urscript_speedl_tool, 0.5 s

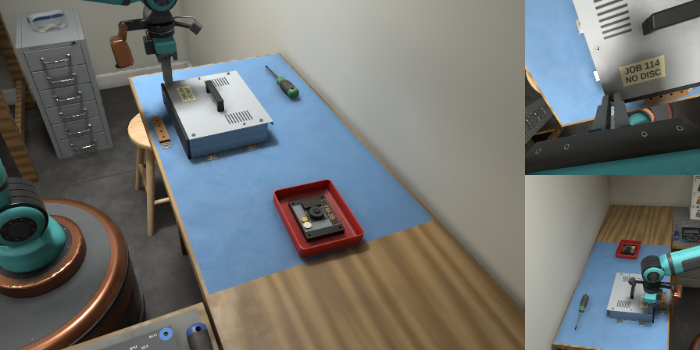R -232 557 987, 0 100 0, 34 0 -94, 8. Camera 633, 2 67 74, 100 -3 0

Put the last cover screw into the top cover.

speedl(in_tool([0.006, -0.001, 0.000, 0.00, 0.00, 0.00]), a=5)
rq_move(254)
